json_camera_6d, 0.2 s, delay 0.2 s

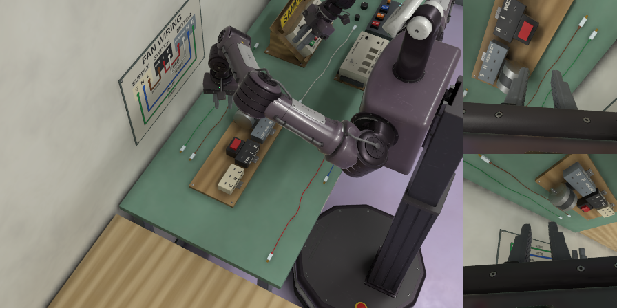R 221 -366 1942, -60 60 53, 37 80 -48, 22. L -24 -156 1848, 3 56 83, -100 -6 7, 30. Base. Camera 1667, -2 -56 -83
{"right": {"position": [0.221, -0.366, 1.942], "rotation": [0.712, 0.093, 0.696, 0.367, 0.795, -0.482], "gripper": 0.022}, "left": {"position": [-0.024, -0.156, 1.848], "rotation": [-0.092, 0.824, -0.559, -0.995, -0.062, 0.072], "gripper": 0.030}, "base": [0.000, 0.000, 0.000]}

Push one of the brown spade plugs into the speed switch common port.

{"right": {"position": [0.198, -0.345, 1.931], "rotation": [0.490, -0.099, 0.866, 0.609, 0.749, -0.259], "gripper": 0.022}, "left": {"position": [-0.031, -0.153, 1.846], "rotation": [-0.436, 0.751, -0.496, -0.899, -0.349, 0.263], "gripper": 0.022}, "base": [0.000, 0.000, 0.000]}
